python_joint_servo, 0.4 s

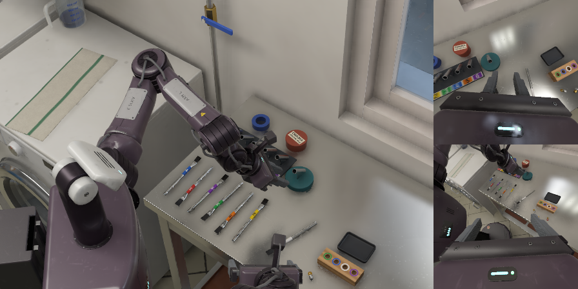R joints 109 62 -72 119 -65 47 -88, 383 -70 321, -7 73 -68, 99 -5 -16, 110. L joints 116 69 -106 133 -84 -26 -14, 478 294 140, 61 20 -77, 24 -97 -5, 34. Torso joints 667. Camera 311 -847 1612, 1 65 -76, 99 -9 -7
right.servo_j([1.906, 1.086, -1.259, 2.072, -1.133, 0.827, -1.539])
right.gripper.move(0.110)
left.servo_j([2.032, 1.199, -1.844, 2.328, -1.466, -0.457, -0.251])
left.gripper.move(0.034)
torso.move(0.667)

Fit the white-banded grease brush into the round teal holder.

right.servo_j([1.905, 1.089, -1.257, 2.078, -1.130, 0.826, -1.536])
left.servo_j([2.141, 0.681, -2.104, 2.276, -1.402, -0.355, 0.364])
torso.move(0.668)
